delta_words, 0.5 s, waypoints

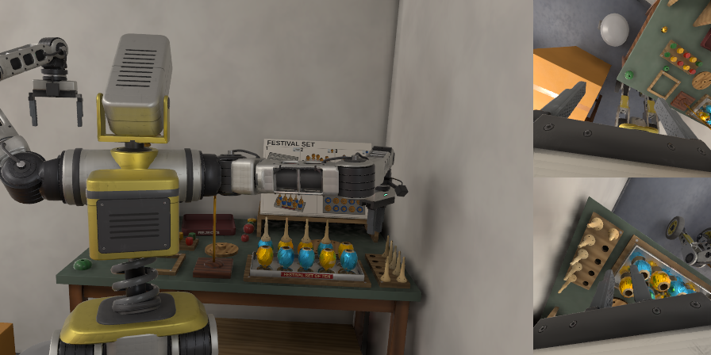R 327 386 1201, -1 100 0, -73 0 -69, 26. L -609 123 1286, 0 100 0, 97 0 25, 110. Base. Camera 547, 1 20 98, 100 -4 0

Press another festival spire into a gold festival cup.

R right 39 down 97 near 23 tipaway 0 L right 0 ccw 1 B500500500
